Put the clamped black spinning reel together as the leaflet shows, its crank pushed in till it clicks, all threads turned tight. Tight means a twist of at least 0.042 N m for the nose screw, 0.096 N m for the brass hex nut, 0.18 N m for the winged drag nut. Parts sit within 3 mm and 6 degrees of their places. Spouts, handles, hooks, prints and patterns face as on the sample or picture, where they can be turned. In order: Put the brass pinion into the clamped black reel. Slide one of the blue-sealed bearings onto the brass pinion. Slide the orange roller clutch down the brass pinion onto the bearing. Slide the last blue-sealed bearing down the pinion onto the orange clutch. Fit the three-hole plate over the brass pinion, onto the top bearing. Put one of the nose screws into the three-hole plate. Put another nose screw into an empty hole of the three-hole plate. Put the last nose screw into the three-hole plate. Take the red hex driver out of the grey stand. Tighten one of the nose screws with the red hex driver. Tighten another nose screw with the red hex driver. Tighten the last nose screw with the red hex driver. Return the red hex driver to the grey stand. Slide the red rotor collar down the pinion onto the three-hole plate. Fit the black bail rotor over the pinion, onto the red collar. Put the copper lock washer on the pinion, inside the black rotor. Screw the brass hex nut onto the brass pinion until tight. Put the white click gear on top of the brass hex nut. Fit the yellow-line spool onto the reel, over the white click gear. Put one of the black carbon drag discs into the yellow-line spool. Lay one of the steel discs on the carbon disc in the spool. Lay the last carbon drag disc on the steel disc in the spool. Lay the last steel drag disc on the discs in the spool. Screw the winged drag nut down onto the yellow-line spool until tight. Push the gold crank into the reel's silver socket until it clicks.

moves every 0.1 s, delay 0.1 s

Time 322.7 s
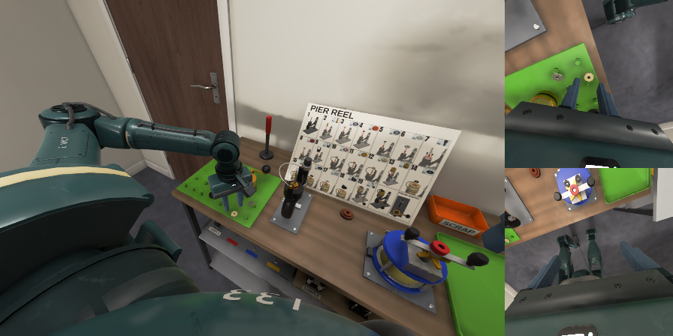C540 R576546263500600500579500439110e617504202 L487612335500600499409500459032e413543331 E537540

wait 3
L500509501
L500518501501501500500
L500520500
L500518500
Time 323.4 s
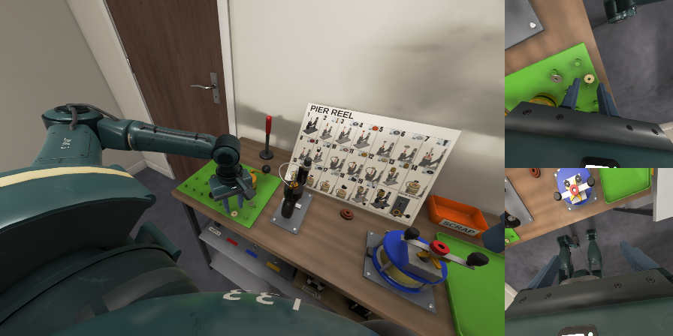C540 R576546263500600500579500439110e617504202 L487615335500600500408500460032e414544332 E537540

L501514500
L501509500
L500505500
hold
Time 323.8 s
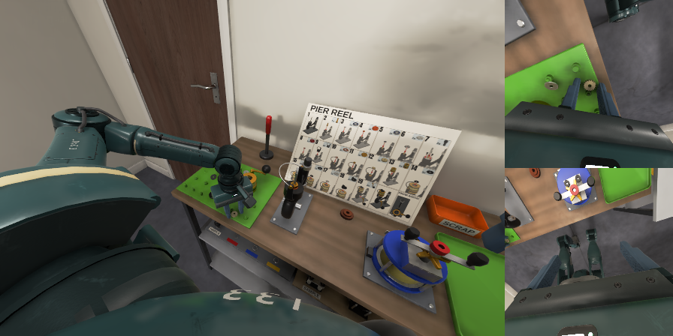C540 R576546263500600500579500439110e617504202 L487622335500600500408500460032e415546333 E537540

hold
hold
L500500500500500500468
hold
hold
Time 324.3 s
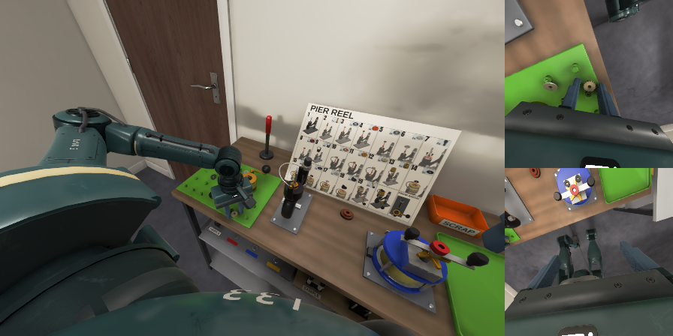C540 R576546263500600500579500439110e617504202 L487622335500600500408500460027e415546333 E537540

hold
hold
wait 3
L501486500
L503470499500499500500
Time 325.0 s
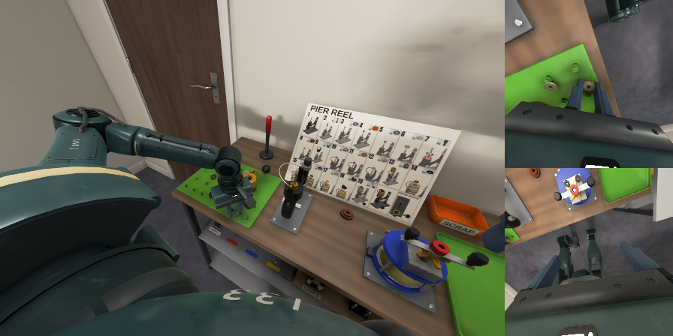C540 R576546263500600500579500439110e617504202 L487622335500600500408500460020e415546333 E537540

L510459499500497500500e504488504
L516455498500496501500e512487508
L520452497499495501500e518486511
L520452497499495500500e517485510
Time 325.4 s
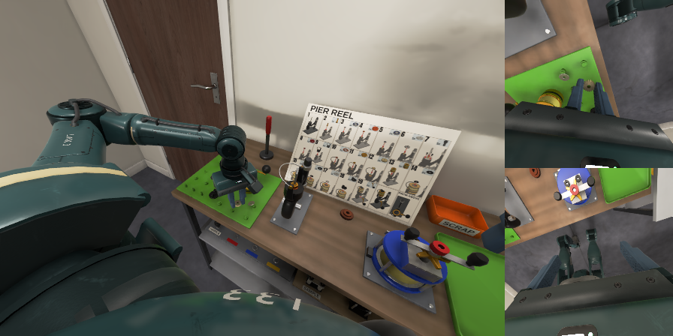C540 R576546263500600500579500439110e617504202 L491606335500600501410500457020e417541334 E537540

L520451498500495500500e520483510
L520451497500495500500e523483510
L520452497500494500500e524481509
L521454498500494500500e525480508
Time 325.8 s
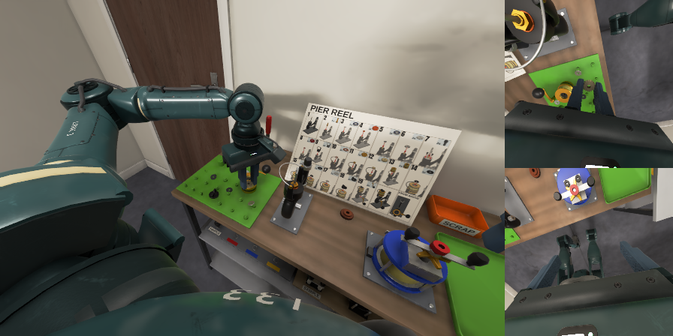C540 R576546263500600500579500439110e617504202 L500584333499600500414500450020e426534338 E537540

L527458497500495500500e531479508
L535465496500495500500e538479508
L544478495500495500500e545481507
L547492495500495500500e548486505
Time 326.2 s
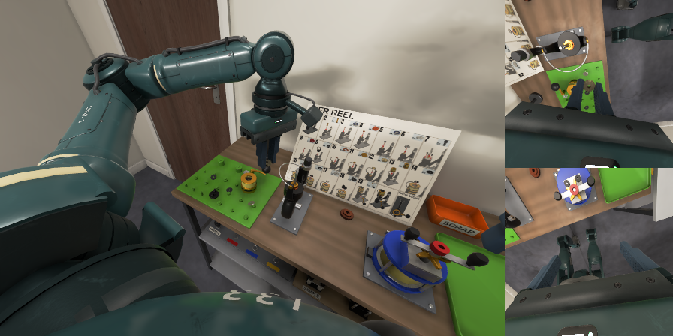C540 R576546263500600500579500439110e617504202 L512565332499600500418500442020e440525342 E537540

L537504496500496499500
L522511498500497499500
L509509499
hold
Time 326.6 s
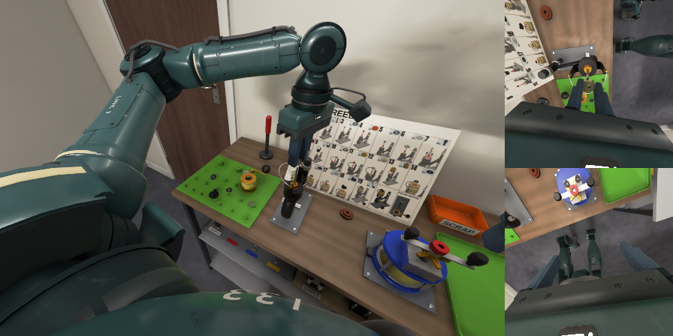C540 R576546263500600500579500439110e617504202 L528565330499600500422499437020e455522343 E537540

hold
hold
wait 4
L500501500500501500500
L500502500
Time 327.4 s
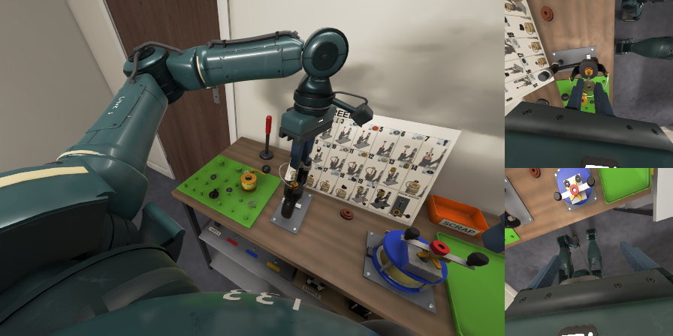C540 R576546263500600500579500439110e617504202 L529566330500600500422500437020e456522344 E537540

L500504500
L500505500
L500506500
L500505500
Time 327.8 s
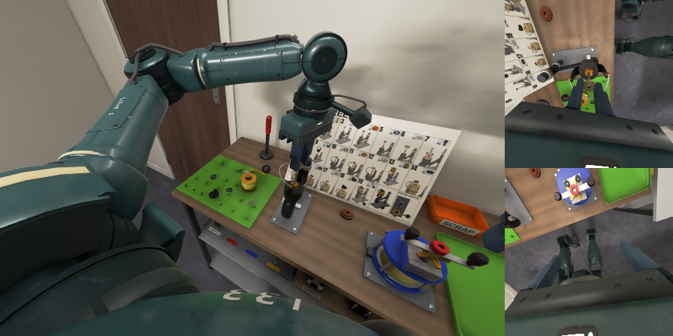C540 R576546263500600500579500439110e617504202 L529567330500600500422500438020e456523344 E537540

L500505500
L500505500
L500505500
L500505500
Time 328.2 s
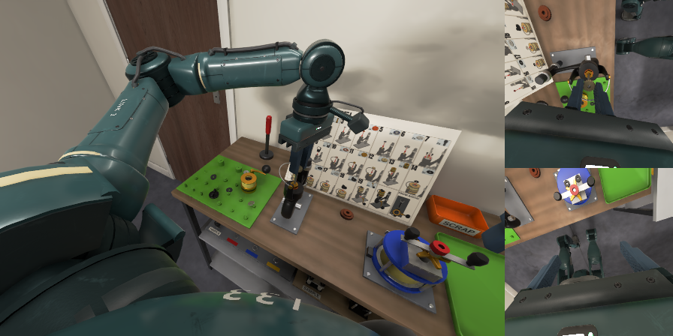C540 R576546263500600500579500439110e617504202 L529570330500600500422500438020e456524344 E537540

L500505500
L500505500
L500505500
L500505500
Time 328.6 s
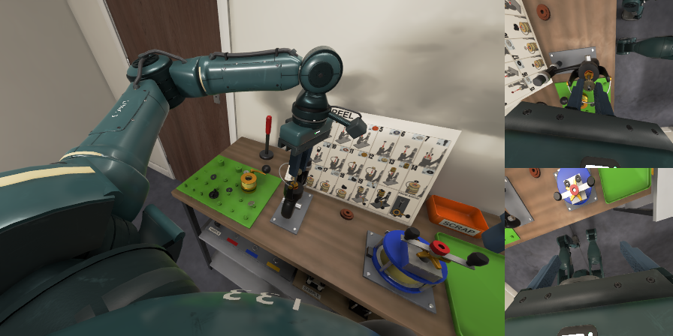C540 R576546263500600500579500439110e617504202 L529572330499600500422500438020e456525344 E537540

L500505500
L500505501
L500505501
L500505500
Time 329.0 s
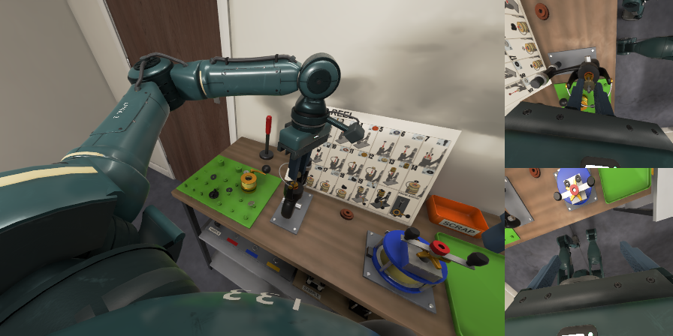C540 R576546263500600500579500439110e617504202 L529574330500600500422500438020e455526344 E537540

L500505500
L500505500
L500505500
L500505500
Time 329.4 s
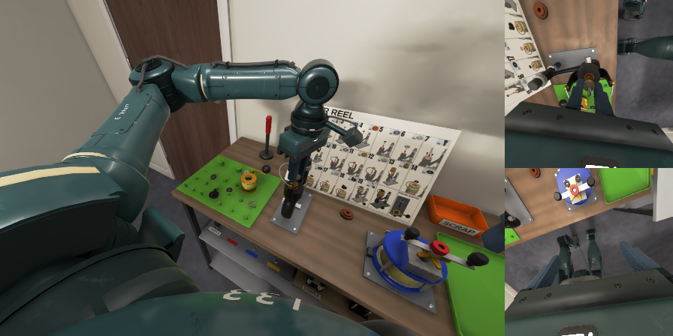C540 R576546263500600500579500439110e617504202 L529576330500600500422500438020e455527345 E537540

L500505500
L500505500
L500505500
L500505500
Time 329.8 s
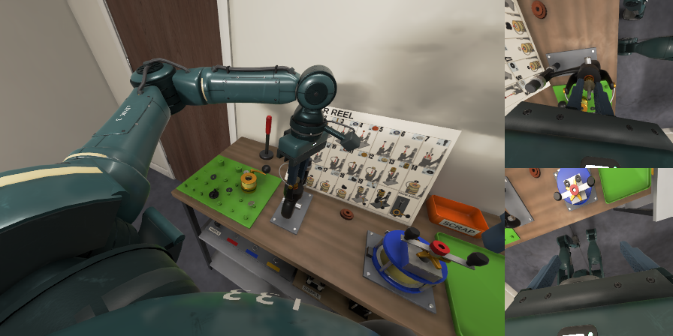C540 R576546263500600500579500439110e617504202 L529579330500600500422500438020e455528345 E537540

L500505500
L500504500
hold
hold
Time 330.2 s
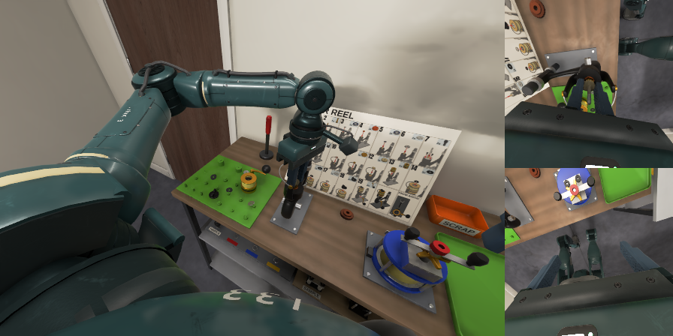C540 R576546263500600500579500439110e617504202 L529581330499600500422500438020e455529345 E537540

hold
L500500500500500500510
L500500500500500500509
hold
hold
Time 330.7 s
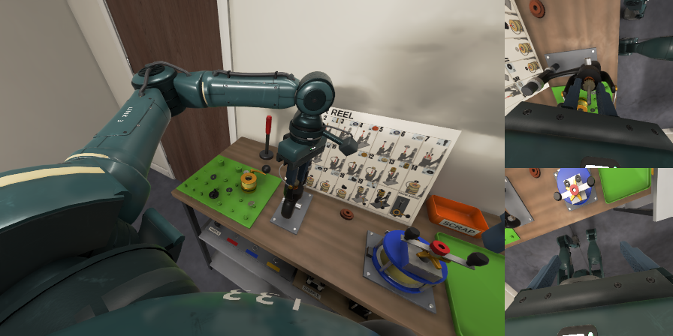C540 R576546263500600500579500439110e617504202 L529581330500600500422500438029e455529345 E537540

L500493500e500494499
L500481500e500489498
L499471501e499486497
L497465504
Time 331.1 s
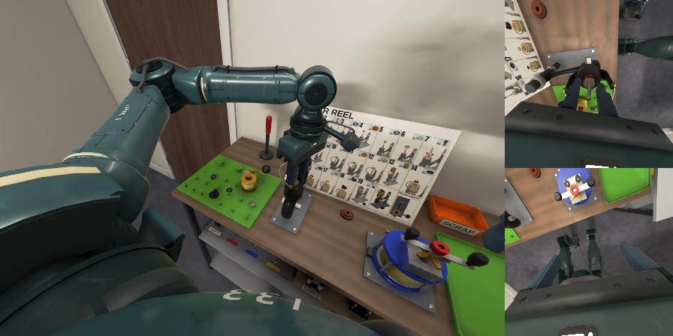C540 R576546263500600500579500439110e617504202 L529577330500600500422500438029e455527345 E537540

L489472512500500500540
L478490524500500500540
L472509531499500500535
L473523531
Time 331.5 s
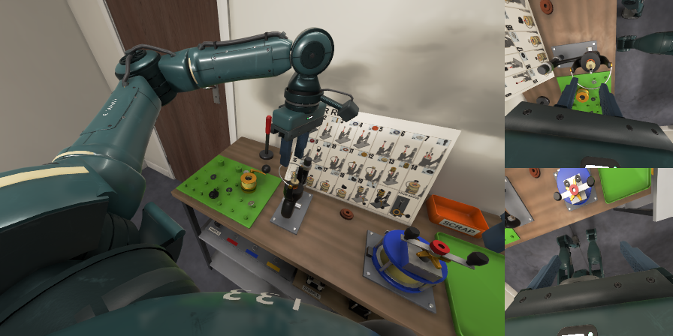C540 R576546263500600500579500439110e617504202 L524566336500600500422500438044e450524344 E537540

L476530529e473513497
L476532527e475513496
L476532527501500500500
L476532527
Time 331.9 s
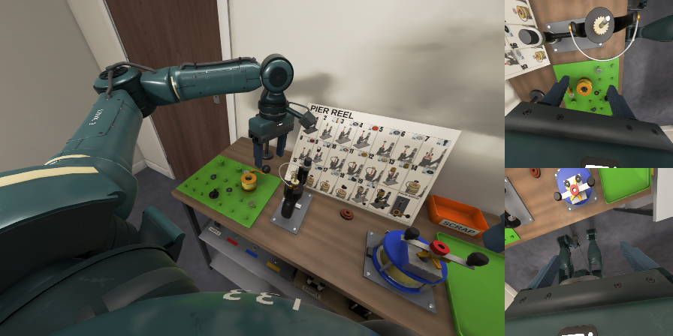C540 R576546263500600500579500439110e617504202 L512578349500600499422499438070e438530342 E537540

L476531527
L476531527
L481529522
L489524513
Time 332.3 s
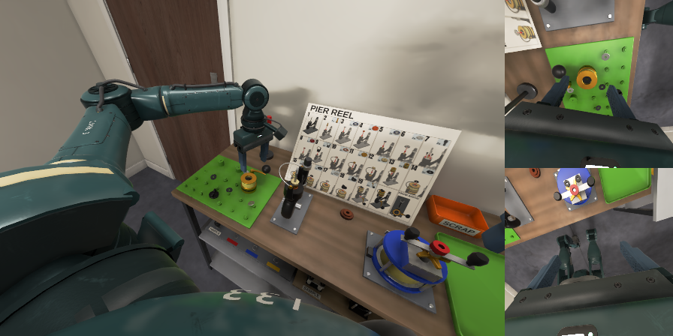C540 R576546263500600500579500439110e617504202 L502592361500600499421499438070e429537340 E537540

L495516506
hold
hold
L500500500
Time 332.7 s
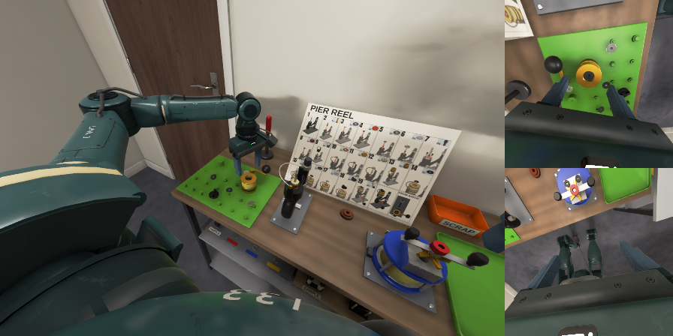C540 R576546263500600500579500439110e617504202 L499599364500600499422500438070e428540340 E537540

hold
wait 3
L500509500
L501518500
L500522500
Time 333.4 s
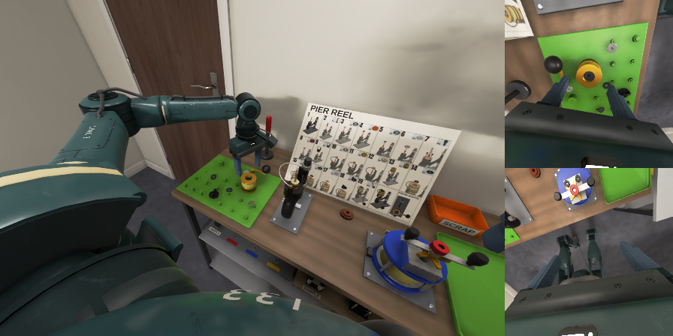C540 R576546263500600500579500439110e617504202 L499601365500600500422500438070e428540340 E537540

L500520500500499500500e502503502
L500516500e502501501
L500510500
L500504500
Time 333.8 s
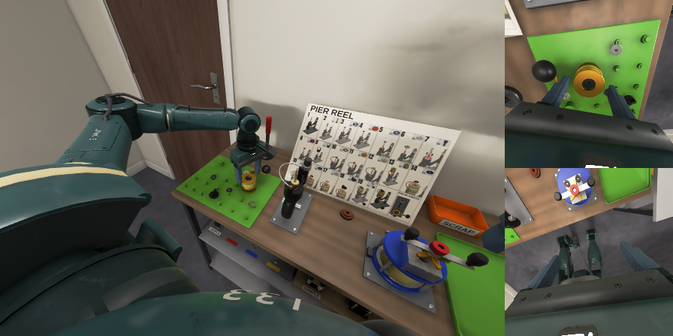C540 R576546263500600500579500439110e617504202 L499610364500600500422499437070e429542340 E537540

hold
hold
L500500500500500500460
L500500500500500500460
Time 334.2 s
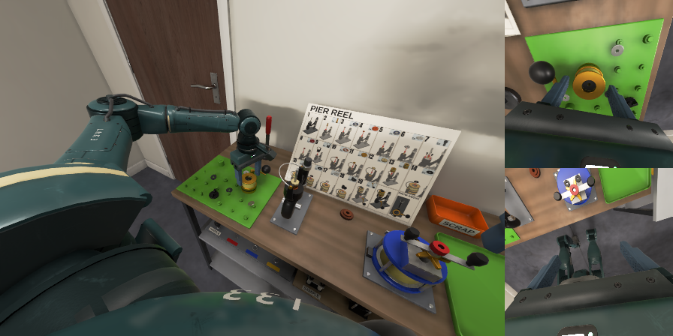C540 R576546263500600500579500439110e617504202 L499611364500600500422500437070e429542340 E537540

L500500500500500500460
L500500500500500500460
L500500500500500500490
L500500500500500500490
L500500500500500500490
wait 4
L500486500
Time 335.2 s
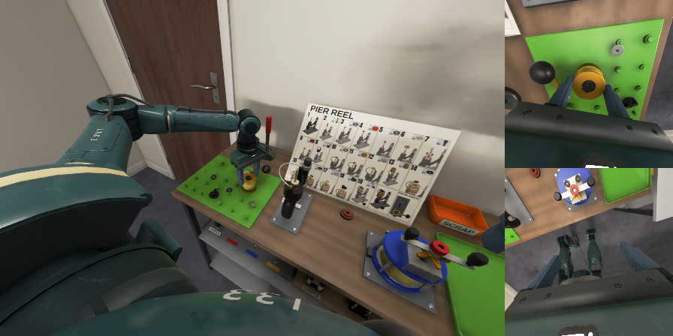C540 R576546263500600500579500439110e617504202 L499611364500600500422500437057e429542340 E537540

L501471499
L505460495500499500500
L508457490500497500500
L513454486500495500500
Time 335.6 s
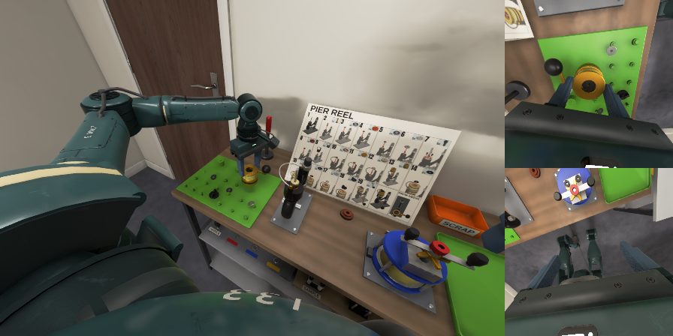C540 R576546263500600500579500439110e617504202 L500598363500600500423500436057e428540340 E537540

L516454482500493500500e511483503
L517453480500493501500e513479503
L517454481500493501500
L517454481499493500500
